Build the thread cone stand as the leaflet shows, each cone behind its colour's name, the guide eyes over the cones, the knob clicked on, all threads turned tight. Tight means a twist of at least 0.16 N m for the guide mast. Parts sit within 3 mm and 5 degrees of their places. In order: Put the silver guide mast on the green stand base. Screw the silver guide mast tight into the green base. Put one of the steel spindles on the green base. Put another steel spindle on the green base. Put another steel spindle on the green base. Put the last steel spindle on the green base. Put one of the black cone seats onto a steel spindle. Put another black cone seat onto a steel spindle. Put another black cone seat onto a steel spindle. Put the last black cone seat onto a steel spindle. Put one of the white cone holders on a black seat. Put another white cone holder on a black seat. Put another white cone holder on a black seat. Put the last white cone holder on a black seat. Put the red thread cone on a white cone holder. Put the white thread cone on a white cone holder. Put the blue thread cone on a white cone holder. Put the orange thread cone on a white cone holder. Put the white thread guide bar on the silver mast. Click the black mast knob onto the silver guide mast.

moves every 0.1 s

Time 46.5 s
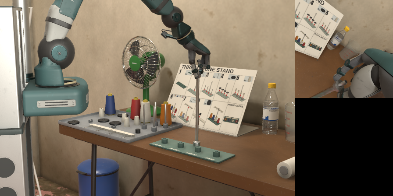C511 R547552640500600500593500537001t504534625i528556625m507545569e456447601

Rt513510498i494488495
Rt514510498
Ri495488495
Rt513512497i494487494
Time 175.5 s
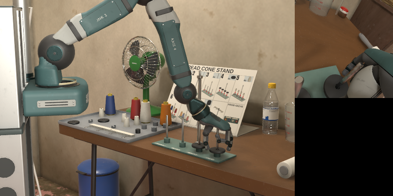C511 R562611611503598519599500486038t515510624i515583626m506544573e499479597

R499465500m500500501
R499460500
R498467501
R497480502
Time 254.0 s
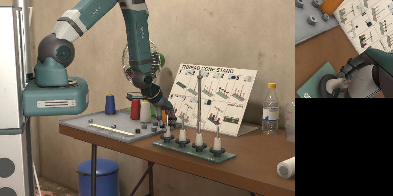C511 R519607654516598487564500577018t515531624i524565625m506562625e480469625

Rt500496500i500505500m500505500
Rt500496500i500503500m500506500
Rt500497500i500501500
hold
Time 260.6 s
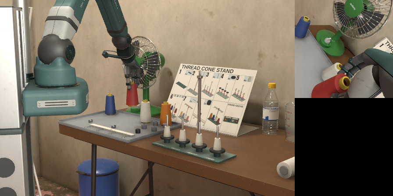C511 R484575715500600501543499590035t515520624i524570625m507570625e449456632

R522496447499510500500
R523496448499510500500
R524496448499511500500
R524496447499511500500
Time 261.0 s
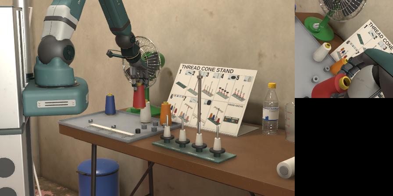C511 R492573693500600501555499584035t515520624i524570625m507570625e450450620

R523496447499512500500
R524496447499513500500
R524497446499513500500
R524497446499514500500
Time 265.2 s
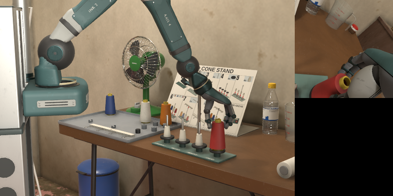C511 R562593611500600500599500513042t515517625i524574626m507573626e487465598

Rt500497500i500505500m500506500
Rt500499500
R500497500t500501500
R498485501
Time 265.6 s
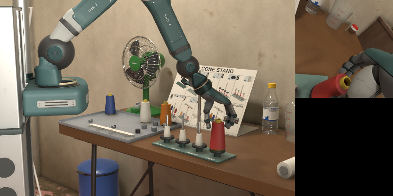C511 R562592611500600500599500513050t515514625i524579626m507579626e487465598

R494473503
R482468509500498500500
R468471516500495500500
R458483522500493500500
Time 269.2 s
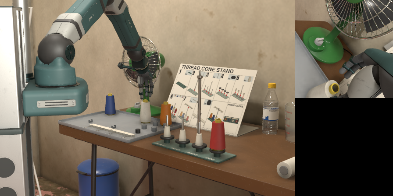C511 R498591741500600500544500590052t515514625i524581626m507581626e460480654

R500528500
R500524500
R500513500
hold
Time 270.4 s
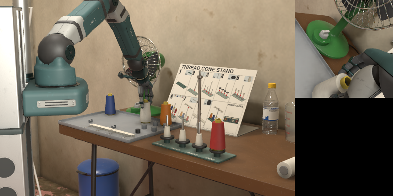C511 R498601741500600500544500590039t515519625i523573626m507572626e461486657

Rt500499500i500494500m500499500
Ri500494500m500500499
Rt500507499i500498500m500496499
Rt501514498i500498499m500494498
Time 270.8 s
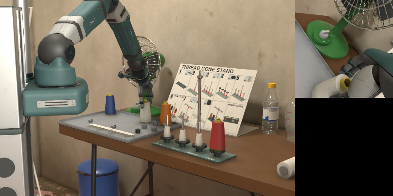C511 R498600741500600500544500590038t515518625i524569626m507571625e461486657

R500498500t501511498i500499499m500495499
R501486499t501510498i499496498m499494498
R501472496t501510498
R504462485500501500500t501511498
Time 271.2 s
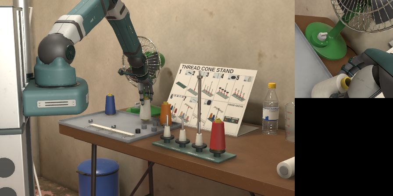C511 R498597740500600500544500590036t515520624i524570625m506571626e461482655

R507461472500503500500
R510469461500505500500t500512498i500496500m500493498
R511479453500506500500t500513498i500495500m500492498
R512485449499506500500t500514497i500495499
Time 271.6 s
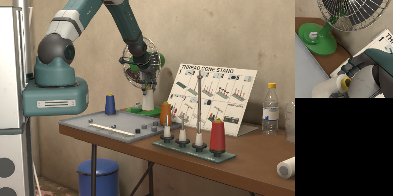C511 R501583728500600501549499587035t515520624i524570625m506571625e459468643

R514487448499507500500
R514488448499508500500m500492497
R514488448499508500500i499495499
R514488448499508500500
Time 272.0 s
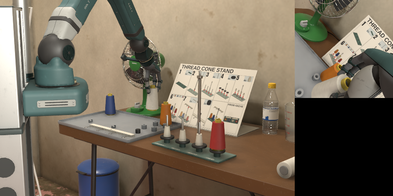C511 R506577704500600501558499581034t515521624i524569625m506571626e458458631

R514488447499509500500
R514488447499510500500
R515488447499510500500
R515488447499511500500
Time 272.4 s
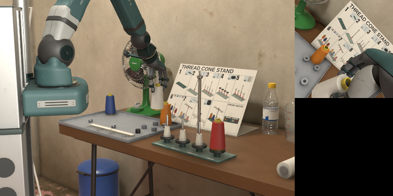C511 R511572683500600501569499573034t515521624i524569625m506571625e456452618

R515487446499511500500
R515487446499511500500
R515488446499512500500
R515488446499513500500
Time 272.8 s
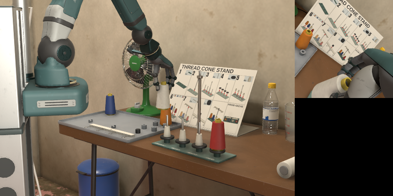C511 R516567662500600500580500561034t515521624i524569625m506571625e451447607

R515488446499513500500
R518487446499514500500
R522487448499514500500
R529486452499514500500
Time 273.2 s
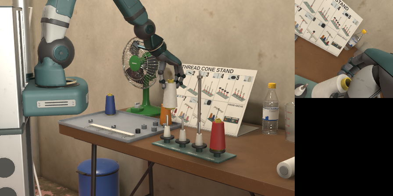C511 R523562641500600500590500544034t515521624i524569625m506571625e446444598

R536486457499513500500
R543489468499511500500
R547495478499508500500
R542509485499506499500
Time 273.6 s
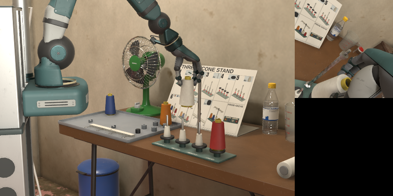C511 R539557629499600500595501530034t515521624i524569625m506571625e451445597

R532523490500504499500
R518530494
R508529496
R502518498
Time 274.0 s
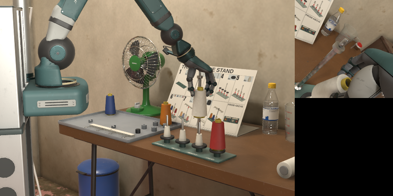C511 R547568626500600500596500526034t515521624i524569625m506571625e464450599

hold
hold
hold
hold
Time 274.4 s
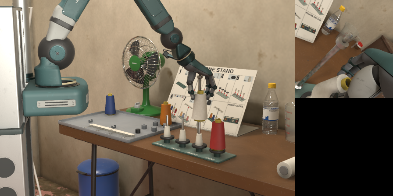C511 R547570626500600500596500526034t515521624i524569625m506571625e465451600

R501511500
R501522500
R501531500
R500533499
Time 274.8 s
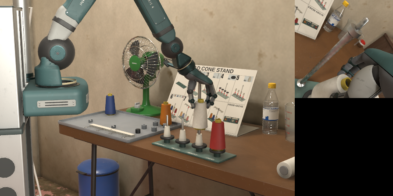C511 R548579626500600500596500526034t515521624i524569625m506571625e471454601

R499534499
R500532500
R500525500
R500516500
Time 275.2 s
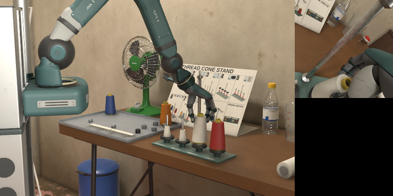C511 R548591626500600500596500526034t515521624i524569625m506571625e480460604

R500508500
hold
hold
hold
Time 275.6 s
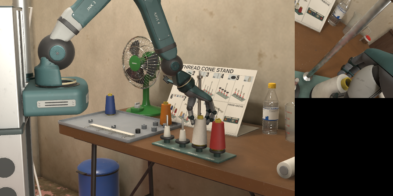C511 R548593626500600500596500526034t515521624i524569625m506571625e482462604

Rt500506499i499497500m500495499
Rt500499500i500499500m500499500
Rt500498500i500502500m500502500
Rt500497500i500505500m500505500
Rt500495500i500509500m500508500
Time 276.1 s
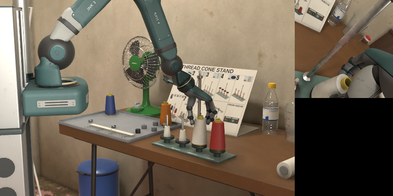C511 R548593626500600500596500526040t515518624i524572625m506573626e482462604

hold
Rt500498500
hold
R499492500
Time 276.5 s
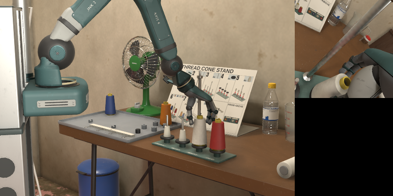C511 R548593626500600500596500526050t515514624i524579625m506579626e482462604

R497478500
R487468502500499500500
R471468505500497500500
R459477511500494500500
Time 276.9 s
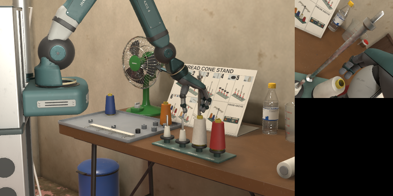C511 R540580627501600500596499529050t515514624i524579625m506579626e471454602

R453490518500491500500
R453500527499488501500
R457503537499486501500
R463502545499484500500
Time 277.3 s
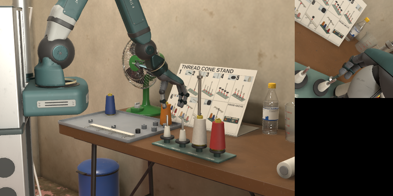C511 R524580637501600499590500543050t515514624i524579625m506579626e461449604

R468502550499483500500
R471503553499482500500
R473503554499482499500
R473502555500483499500
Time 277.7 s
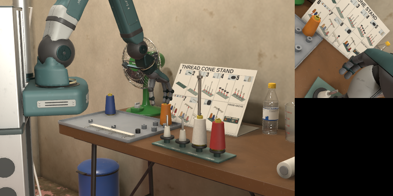C511 R511580659503600497575500566050t515514624i524579625m506579626e458450612

R473502555500483499500
R473502555499483499500
R473503555499484499500
R472503555500485499500
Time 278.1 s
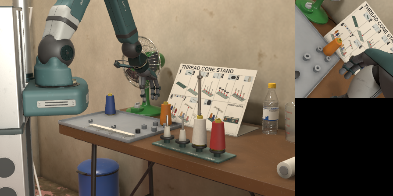C511 R501581681505600496557500582050t515514624i524579625m506579626e456453621

R472502554500486499500
R472502554500486499500
R473502554500486499500
R473502554500487499500
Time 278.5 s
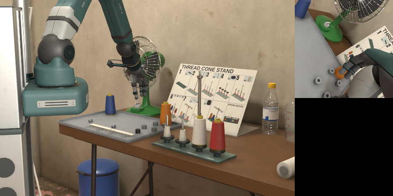C511 R491582702508600497540500592050t515514624i524579625m506579626e454457631

R472502554500487499500
R472503553500488498500
R473503553500489498500
R473502553500489499500
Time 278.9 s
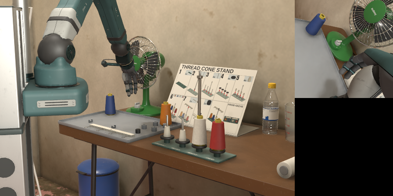C511 R482583721510599497526500597050t515514624i524579625m506579626e451463641

R473502552500490498500
R473502552501490498500
R474502552501491498500
R474502551501491498500
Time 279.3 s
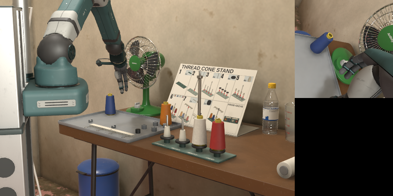C511 R471584745513599498510500600050t515514624i524579625m506579626e447471652

R474502551500491498500
R473502551500492499500
R474502552501492499500
R474503551501492498500
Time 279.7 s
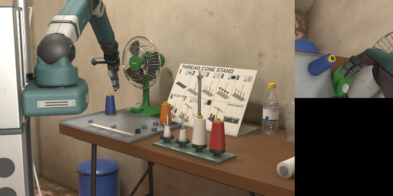C511 R462584764515599499499501600050t515514624i524579625m506579626e443484662

R474503551501493498500
R478506543501494499500
R486513529501496499500
R492514515
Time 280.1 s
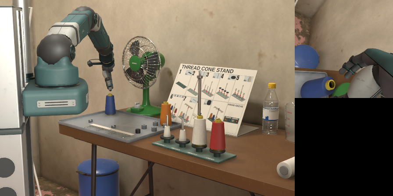C511 R453587781517599500491501600050t515514624i524579625m506579626e440502671

R497508506
hold
hold
hold
R500512500t500498500i500502500m500502500
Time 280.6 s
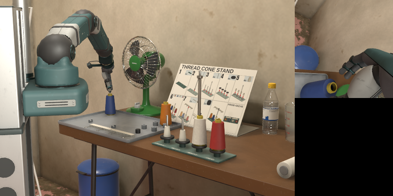C511 R452589783517599501490500600050t515514624i524579625m506579626e439505672

R501524500
R501528500i500502500
R501523501
R500514500
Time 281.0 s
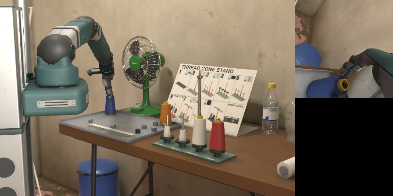C511 R453599783517599501490500600054t515513624i524581625m506581626e440512673

hold
hold
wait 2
Rt500506500i500495500m500495500
hold
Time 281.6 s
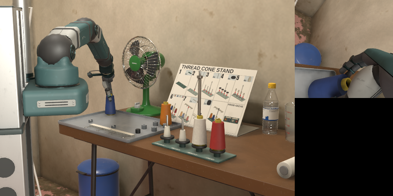C511 R453600783517599501490500600053t515513624i524581625m506581626e440513673

Ri500495500m500494500
Rt500504500i500495500m500494500
Rt500504500i500495500m500494500
Rt500504500i500495500m500494500
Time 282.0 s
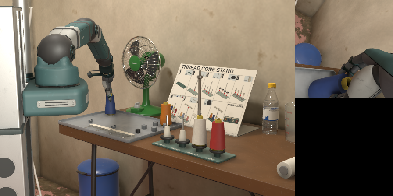C511 R453600783517598501490500600039t515519624i524573625m506572626e440513673

Rt500499500i500495500m500499500
Rt500502500i500499500m500498499
Rt501508498i500498499m500496498
Rt501514498i499497499m500494498
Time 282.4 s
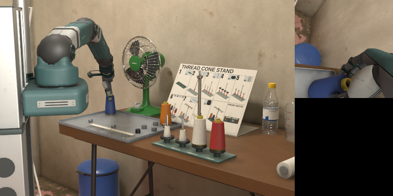C511 R453600783517598501490500600037t515519624i524571625m506571625e440513673

R500497499t501515497i499495499m500494498
R502485496i499494499m500493498
R505473491
R514472476500502500500
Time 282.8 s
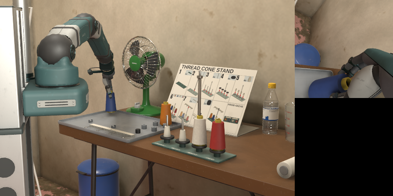C511 R454595781518598502491500600035t515521624i524571625m506571625e440507672

R522479462500504500500
R526485454500505500500
R527488451500506500500
R528489451499506500500
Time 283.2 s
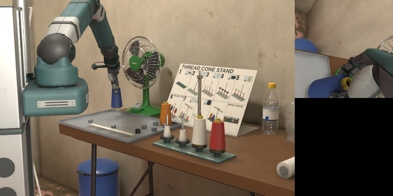C511 R462588767518598502496499600035t515521624i524571625m506571625e444486663

R529489451499507500500
R529489451499507500500
R529489451499507500500
R530489451499508500500
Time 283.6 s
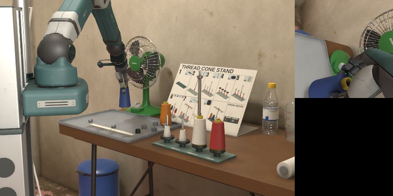C511 R474583744518598500507499600035t515521624i524571625m506571625e448472652

R530490451499508500500
R530490451499508500500
R530489451499509500500
R530489450499509500500
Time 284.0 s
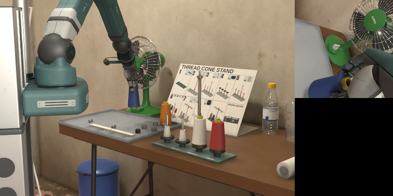C511 R486579724517598498519499598035t515521624i524571625m506571625e451462641

R530489450499509500500
R530489451499510500500
R530489451499510500500
R531490451499511500500
